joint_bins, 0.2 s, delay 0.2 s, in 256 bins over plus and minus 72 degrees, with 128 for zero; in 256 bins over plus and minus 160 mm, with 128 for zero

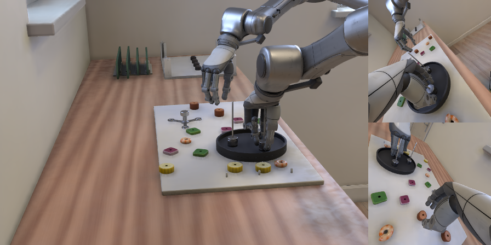R joints 82 84 -88 117 93 -36 4, 622 -309 66, 1 0 -100, 70 71 0, 35, tips 14 25 134, 26 76 135, 7 76 135, -11 43 71. L joints 98 51 -99 117 95 -29 1, 563 0 43, 1 2 -100, -14 99 1, 28, tips 15 -29 134, 25 -73 135, 6 -73 135, -11 -44 69. Torso joints 624. Base. Camera 824 1086 473, -7 -94 -32, -100 8 -3

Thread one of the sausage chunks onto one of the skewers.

128 128 128 128 128 128 128 86 128 128 128 128 128 128 128 128 128 128 128 128 116 125 139 135 97 96 181 67 128 128 128 128 128 128 128 128 128 128 128 128 129 128 128 128
